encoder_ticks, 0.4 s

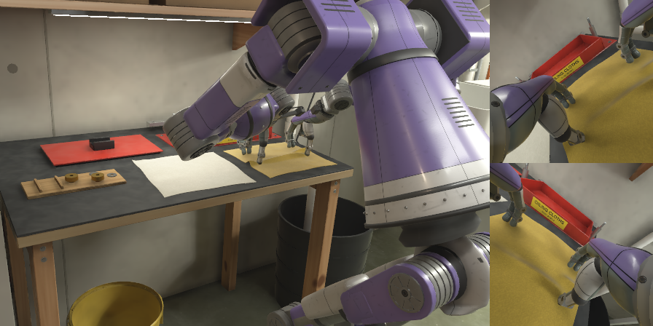R joints 74 60 -73 126 18 -66 72, 466 -178 14, 7 1 -100, 100 6 8, 57, tips 15 7 124, 23 79 125, 6 79 125, -10 40 66. L joints 72 24 -73 116 7 -91 73, 465 -4 13, 8 0 -100, -100 5 -8, 58, tips 15 -7 124, 24 -80 125, 6 -79 125, -10 -41 66. Torso joints 359. Base. Camera -546 722 433, 77 -54 -34, -55 -83 7
2890,2727,1213,3481,2249,1297,2870,57,15,7,124,23,79,125,6,79,125,-10,40,66,2871,2322,1215,3367,2127,1013,2877,58,15,-7,124,24,-80,125,6,-79,125,-10,-41,66,359,0,0,2048

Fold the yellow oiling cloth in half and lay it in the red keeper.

2884,2725,1212,3473,2233,1304,2874,33,16,27,123,24,80,126,6,79,125,-10,41,66,2869,2324,1211,3359,2115,1024,2879,34,15,-27,123,24,-79,125,6,-79,125,-10,-41,66,359,0,0,2048
